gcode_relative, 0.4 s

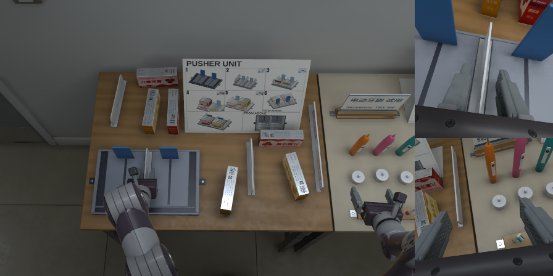R 434 -351 1034, 78 1 -63, 0 -100 -1, 94. L 501 354 876, 75 5 -66, 7 -100 0, 36. Base. Camera 79 116 2254, 38 2 -92, 7 -100 0

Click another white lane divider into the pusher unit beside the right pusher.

T1 G91 G1 X1.4 Y45.3 Z13.4 A0.0 B10.0 C0.5 S35.8
T2 G91 G1 X2.1 Y0.9 Z58.4
